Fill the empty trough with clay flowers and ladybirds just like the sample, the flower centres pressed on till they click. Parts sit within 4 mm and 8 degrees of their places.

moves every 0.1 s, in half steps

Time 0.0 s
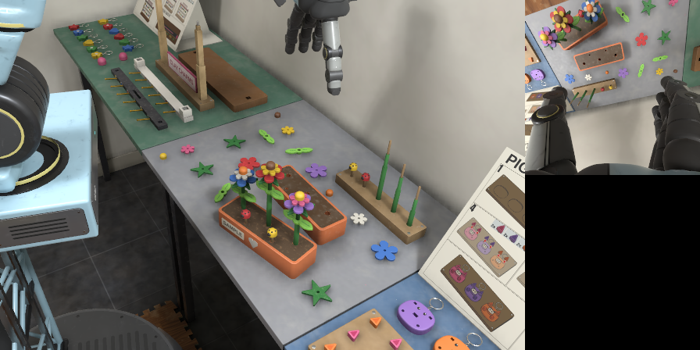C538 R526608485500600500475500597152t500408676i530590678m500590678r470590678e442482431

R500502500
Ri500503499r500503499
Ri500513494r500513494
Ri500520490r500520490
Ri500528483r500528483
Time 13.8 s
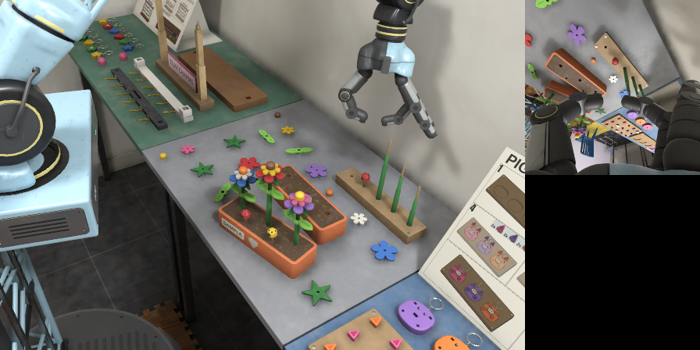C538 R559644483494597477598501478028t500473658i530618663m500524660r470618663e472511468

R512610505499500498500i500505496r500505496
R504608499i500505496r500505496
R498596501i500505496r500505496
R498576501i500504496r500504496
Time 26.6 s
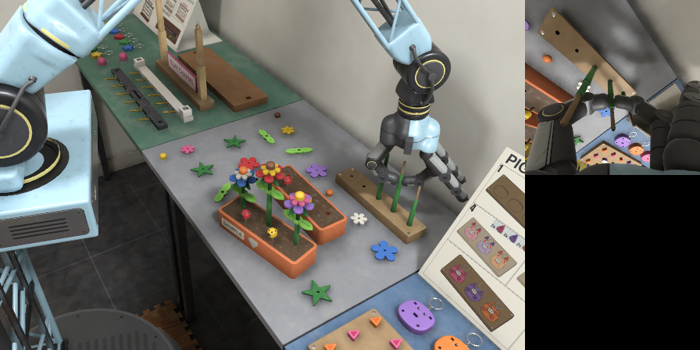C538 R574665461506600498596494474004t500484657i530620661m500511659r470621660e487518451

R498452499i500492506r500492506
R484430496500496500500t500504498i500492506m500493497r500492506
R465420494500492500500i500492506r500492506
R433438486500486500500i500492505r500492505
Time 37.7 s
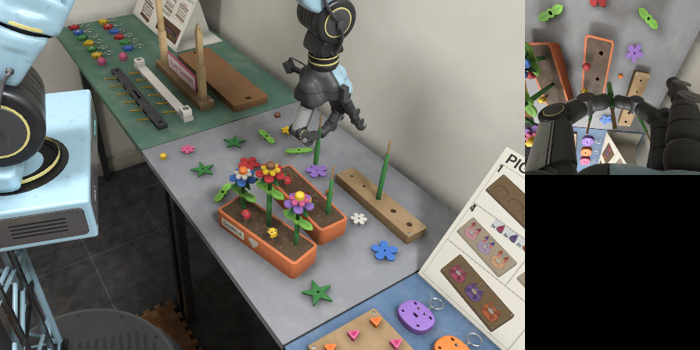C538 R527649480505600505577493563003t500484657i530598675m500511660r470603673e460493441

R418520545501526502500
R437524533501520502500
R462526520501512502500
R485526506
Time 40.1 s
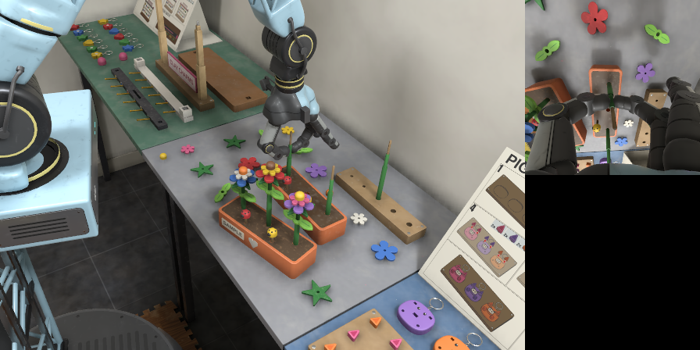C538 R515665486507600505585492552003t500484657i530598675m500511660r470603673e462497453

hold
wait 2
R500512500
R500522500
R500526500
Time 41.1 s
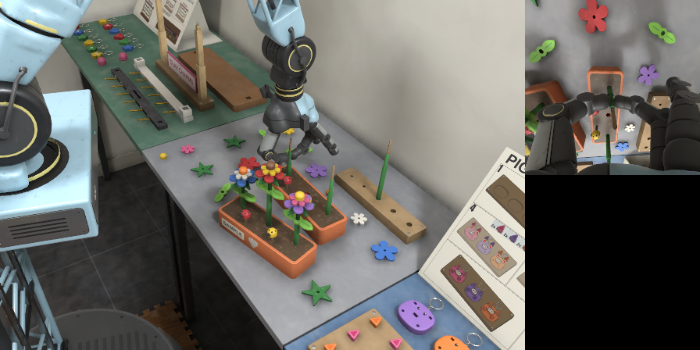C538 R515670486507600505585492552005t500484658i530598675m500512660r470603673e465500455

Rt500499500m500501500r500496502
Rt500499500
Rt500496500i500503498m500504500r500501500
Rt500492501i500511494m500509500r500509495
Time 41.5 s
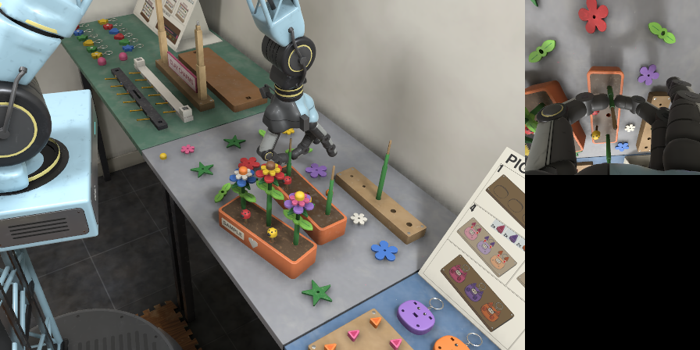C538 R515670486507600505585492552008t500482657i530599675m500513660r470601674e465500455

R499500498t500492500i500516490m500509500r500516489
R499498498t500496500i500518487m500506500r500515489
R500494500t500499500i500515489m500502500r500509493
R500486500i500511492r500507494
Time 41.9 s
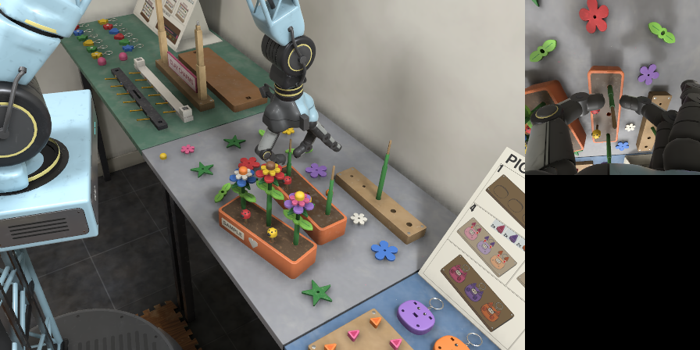C538 R515669486507600505585492552023t500476658i530618662m500522660r470614666e465500454

R499478504i500506495r500505496
R492474521r500505496
R487476546499500502500i500502498
R481502570497500503500i500504496r500505496
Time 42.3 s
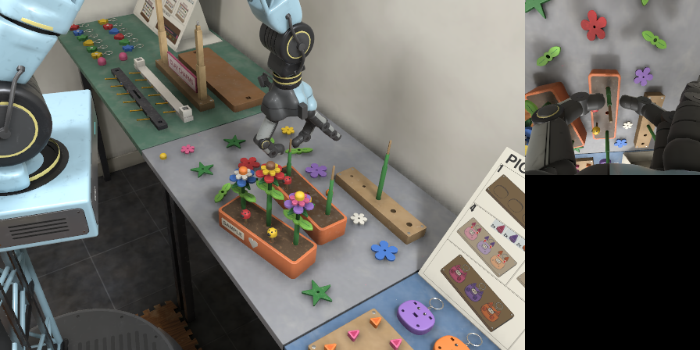C538 R514664491506600505585492552022t500476658i530621660m500522660r470616665e460497455

R480528587497500503500r500505496
R481544596497500503500r500505496
R481546596499500502500r500505495
R478544594499500502500r500505496
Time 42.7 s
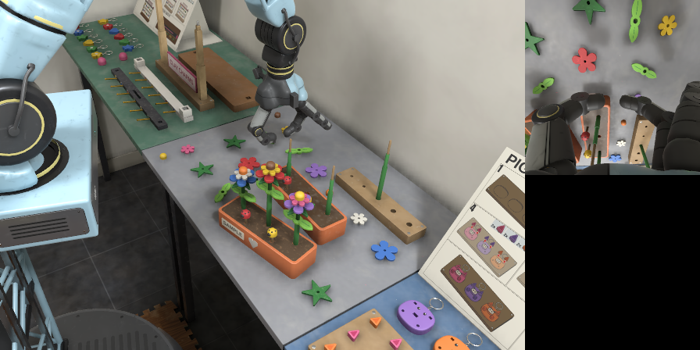C538 R510669508504600503585495552022t500476658i530622660m500522660r470621661e461504470

R478544594499500502500
R480544594499500502500
R480542587499500502500r500504496
R483536576499500502500
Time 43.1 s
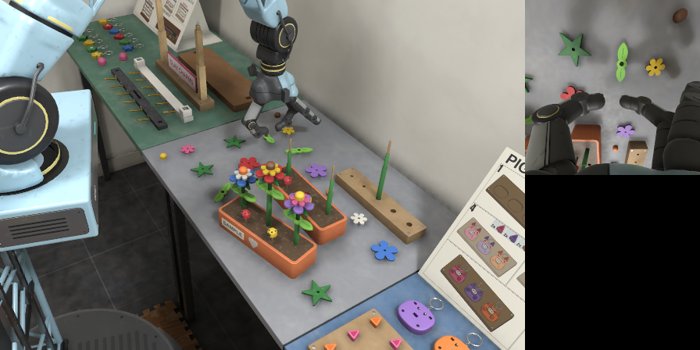C538 R505680530501600500585499552022t500476658i530622660m500522660r470622659e461514485

R485530563501500502500
R492520542501500502500r500504496
R495512525
R497506509
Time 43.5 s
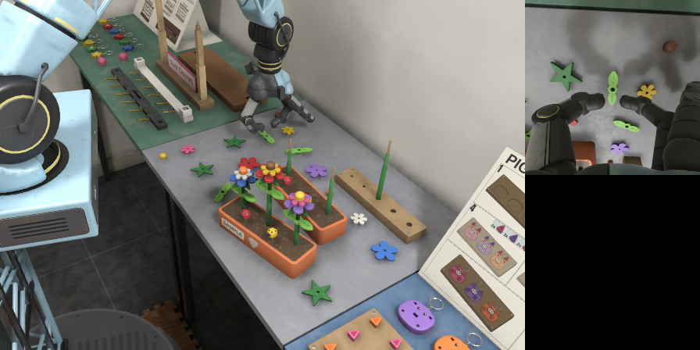C538 R503684540500600500585500553022t500476658i530622660m500522660r470622660e461520492

R499504502
hold
hold
R502516499
R502530501500502500500
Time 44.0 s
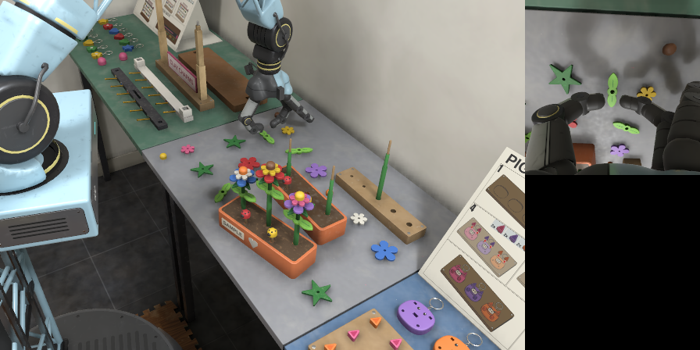C538 R503685540500600500585500553022t500476658i530622660m500522660r470622660e461521493

R502534501
R502526499t500502500i500503497m500498500r500503497
R499516498t500505500m500495500
R500510500m500495500
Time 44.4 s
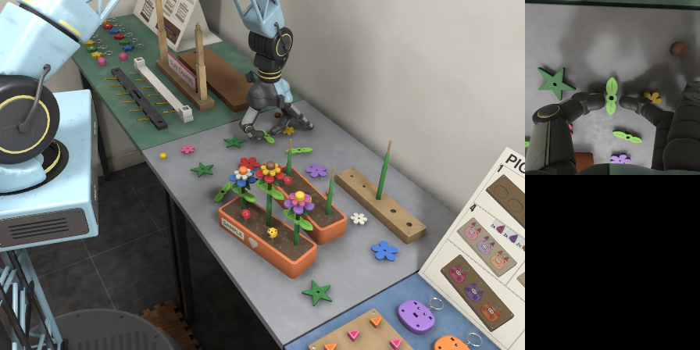C538 R503691541500600500586500552019t500478658i530621660m500520660r470621660e463525495

Rt500504500m500495500
Rt500503500m500495500
Rt500499500m500499499
R499502498t500501498i500501499m500496497r500501499
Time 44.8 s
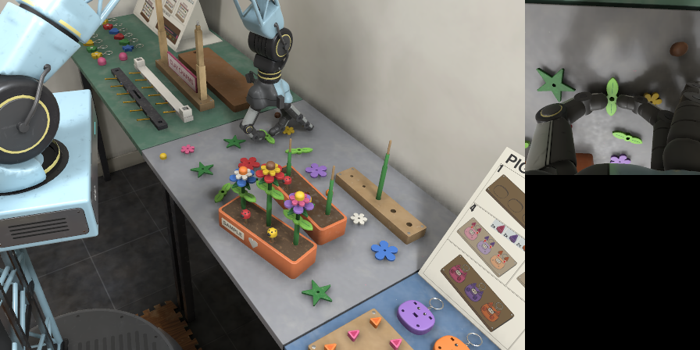C538 R503691541500600500586500552013t500480658i530621660m500516660r470621661e463525495

R499496498i500497503m500495497r500497502
R500486500t500503498i500494504r500495504
R501468498t500503499i500494504r500495504
R504452493i500494504r500498502
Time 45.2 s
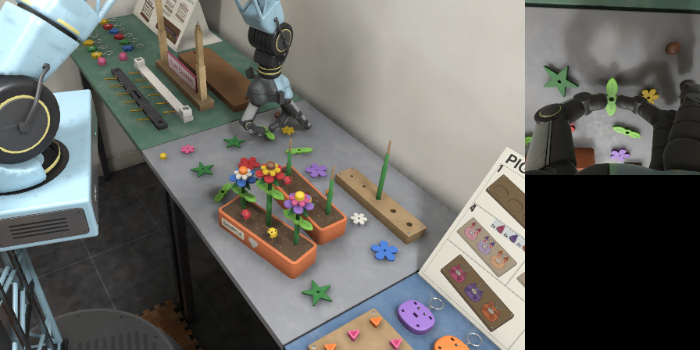C538 R503686540500600500586500552013t500480658i530614666m500516660r470612667e462523493

R509434474i500492505r500499501
R514420456i500492505
R522424433i500492505r500499501
R527436417i500492504
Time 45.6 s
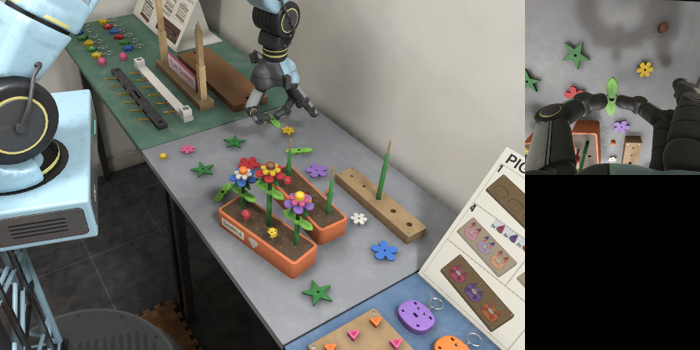C538 R507670529501600501586499552013t500480658i530605671m500516660r470611668e459511482

R531446407
R531446407
R531448407498498501500
R531448407
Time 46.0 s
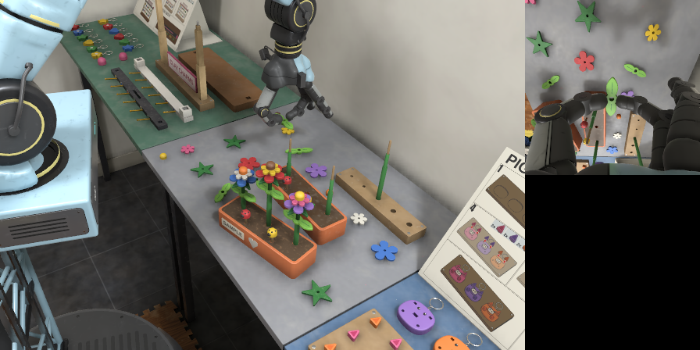C538 R512660512500600500585499552013t500480658i530600673m500516660r470611668e458501467

R531448407
R531450409
R528462421
R522476435
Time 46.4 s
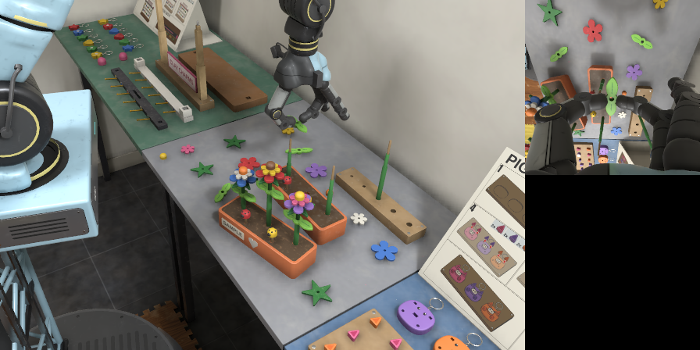C538 R519648491500600500585500553012t500480658i530600673m500516660r470611668e455493453

R513496459
R505514482500500500500
R501516498
hold
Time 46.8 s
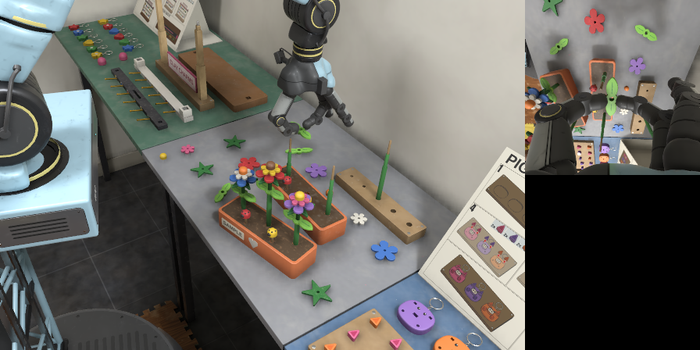C538 R521650487500600500585500553012t500480658i530600673m500516660r470611668e456493451

hold
hold
R489504497
R477506492
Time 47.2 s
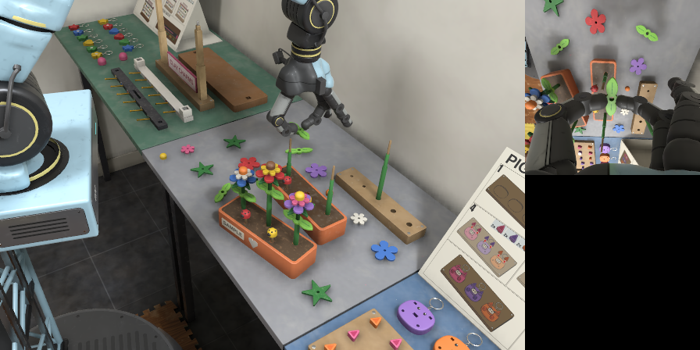C538 R519650487500600500585500553012t500480658i530600673m500516660r470611668e456493451

R474506491
R479508494
R489510497501500502500
R495512497
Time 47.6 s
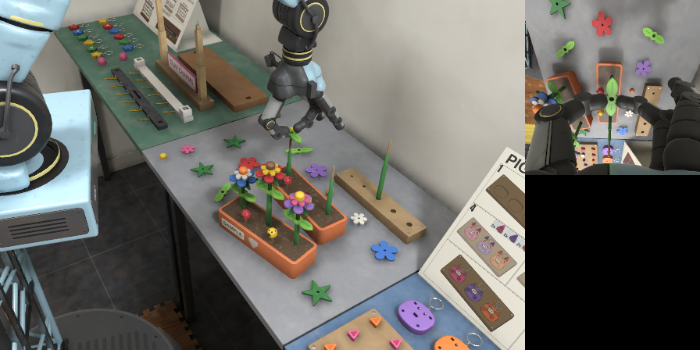C538 R515651486500600500585500553012t500480658i530600673m500516660r470611668e455492450

R499512498
R500512500
R500510500
R500510500
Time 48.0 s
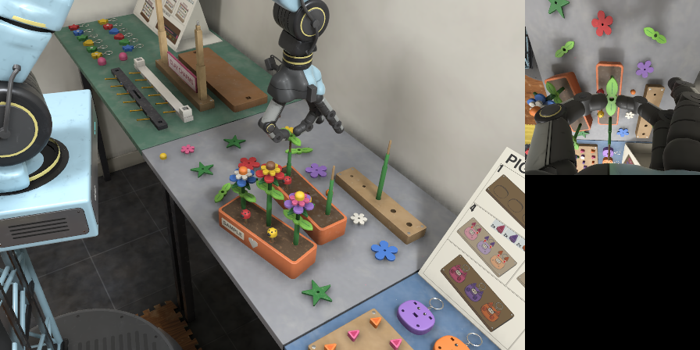C538 R515653486499600500585500553012t500480658i530600673m500516660r470611668e456493451

R500510500
R500512500
R500520500
R500528500
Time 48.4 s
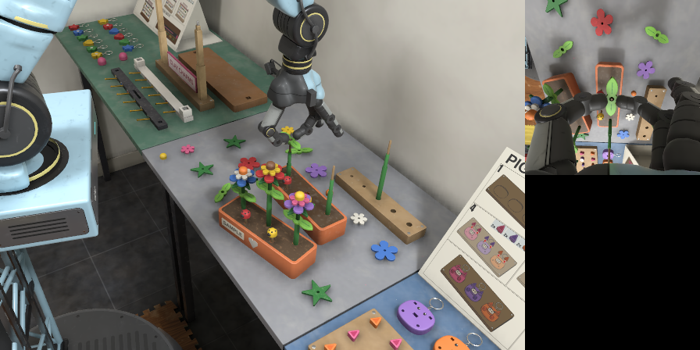C538 R515656486499600500585500553012t500480658i530600673m500516660r470611668e458494452

R500536500
R500542500
R500548500
R500546500
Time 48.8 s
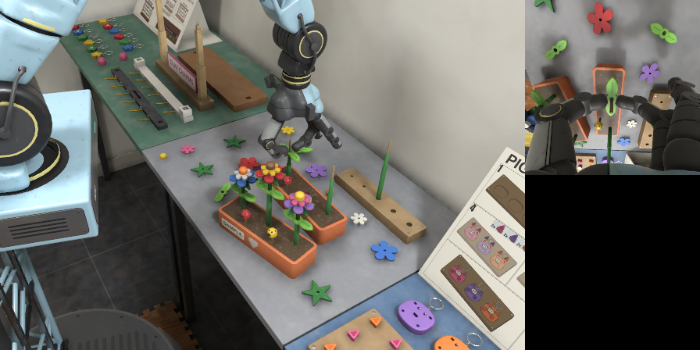C538 R515665486499600500585501553012t500480658i530600673m500516660r470611668e463499455

R500540500
R500530500
R500516500
hold
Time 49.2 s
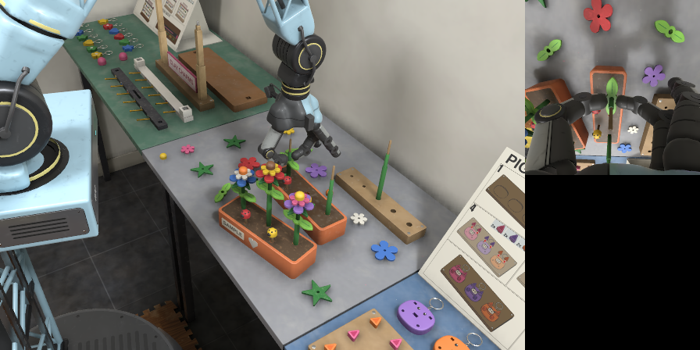C538 R515670486499600500585500553012t500480658i530600673m500516660r470611668e467502457

R499502498
hold
R500502500
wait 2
R500500500
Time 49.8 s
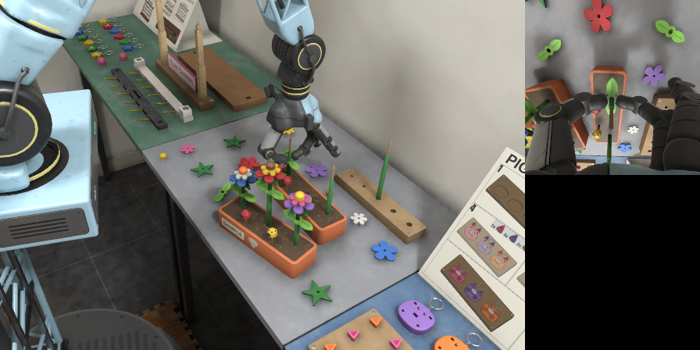C538 R515670486499600500585500553012t500480658i530600673m500516660r470611668e467502457

hold
hold
hold
R500504500m500497499
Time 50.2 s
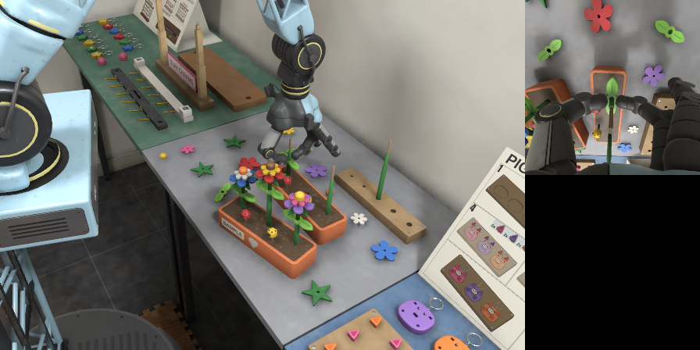C538 R515670486499600500585500553012t500480658i530600673m500516660r470611668e467502457

Rt500501500m500499500
R500504500t500499500m500501500
hold
R500500500t500498500m500501500
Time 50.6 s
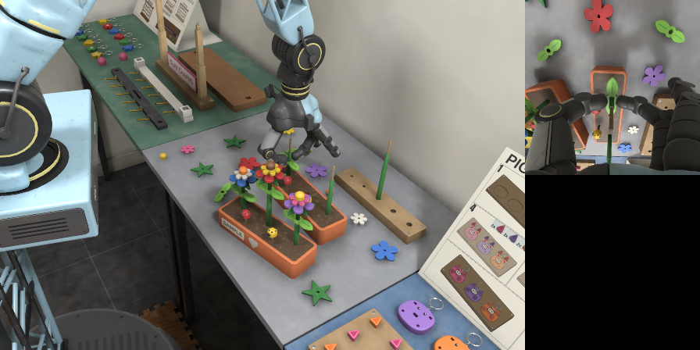C538 R515670486499600500585500553013t500480658i530600673m500516660r470611668e467502457

R500496500t500496500i500511494m500505500r500506495
R500488500t500497500i500518489r500508494
R497482503i500519488r500509493
R483480522i500513491r500508493
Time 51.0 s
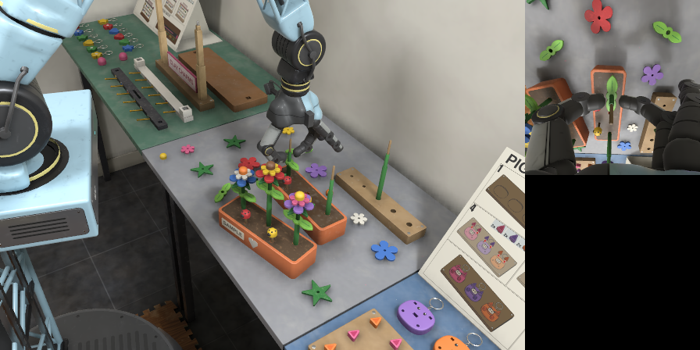C538 R515668486500600500585500553020t500477658i530613666m500520660r470617664e465500456

R468486545500498500500i500507494m500501500r500506495
R451506567t500496500i500504497m500504500r500504496
R440524580t500494500i500503497m500506500r500505496
R436532586500498500500
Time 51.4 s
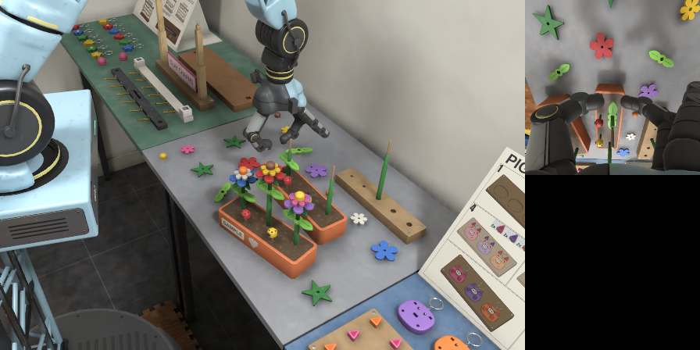C538 R506668499500600501585500553027t500474658i530623659m500524660r470622660e460500464

R436532588i500502498
R436532588500498500500r500501499
R436532588
R436532586
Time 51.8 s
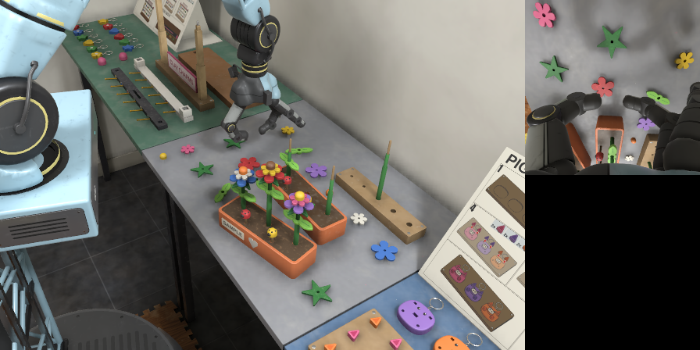C538 R492674518500600500584500554033t500471657i530625657m500527660r470625657e455505478

R439530581500498500500
R448532570e462518553
R460534554
R476530532
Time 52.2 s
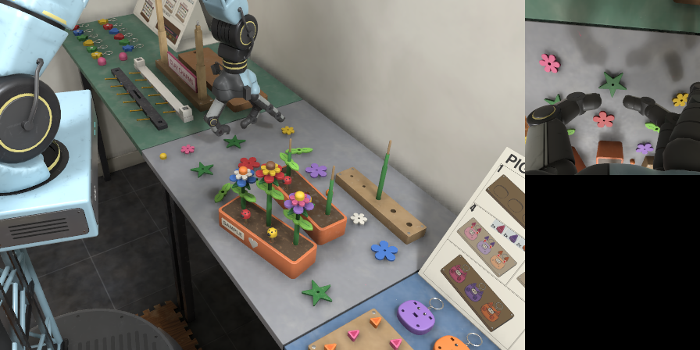C538 R481681533500600499583501555033t500470658i530625657m500527660r470625657e448511491

R491524513
R499516502
hold
hold
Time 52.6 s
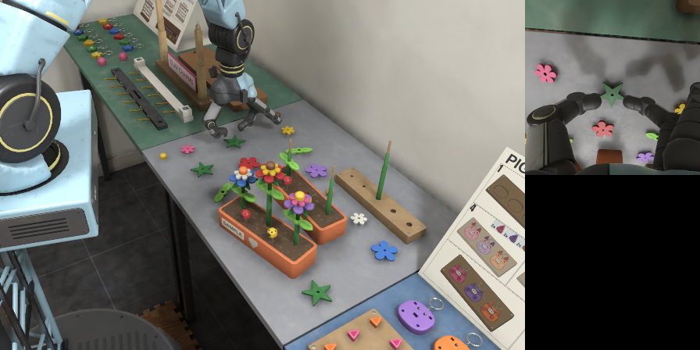C538 R480684535500600500583500555033t500470658i530625657m500527660r470625657e448513494

hold
hold
hold
R499502498
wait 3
R502518501
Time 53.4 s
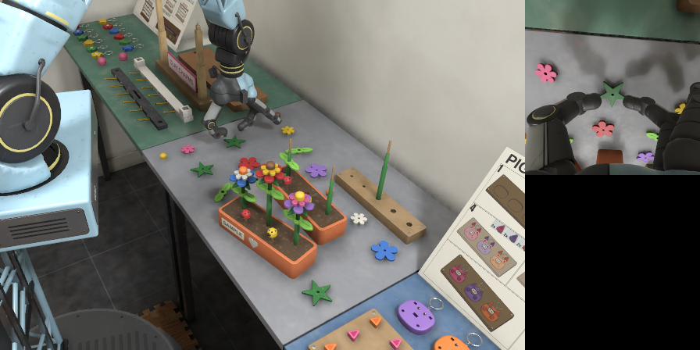C538 R480684535500600500583500555033t500470658i530625657m500527660r470625657e449513494

R503532503
R501536502
R501526502t500503500m500498500
R500516500t500506500m500495500
